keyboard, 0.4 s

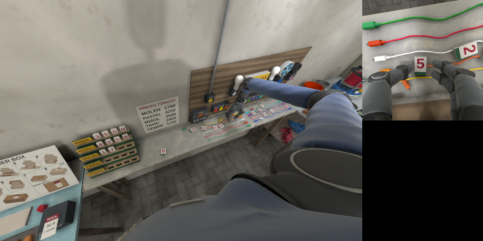R 476 842 761, -1 100 -1, -98 -1 -18, 42, tips 0 -33 177, 15 32 178, -15 32 178. Base. Head -21 49. Camera 884, 0 76 66, 100 0 0

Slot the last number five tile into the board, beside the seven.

> d6 f17 s3 q1 x3 thumb 0 3 -1 index 0 -2 -1 middle 0 -2 0
